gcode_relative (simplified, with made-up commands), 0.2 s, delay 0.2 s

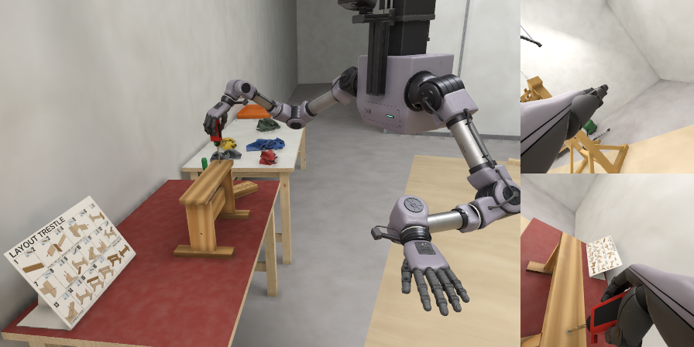R 566 -503 422, 13 -10 -99, 91 41 7, 32, tips -4 19 121, 22 62 123, 5 70 124, -13 76 122, -32 66 110. L 437 607 268, 21 42 -88, -40 -79 -47, 29, tips 55 -104 74, 30 -143 97, 5 -153 102, -20 -145 97, -44 -122 85. Base. Camera 932 1067 801, -31 -89 -34, -93 35 -6

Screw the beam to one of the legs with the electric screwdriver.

T1 G91 G1 X0.0 Y0.1 Z-0.6 A0.0 B0.0 C0.0 S16.6
T2 G91 G1 X0.0 Y0.0 Z0.0 A0.0 B0.0 C0.0 S29.2
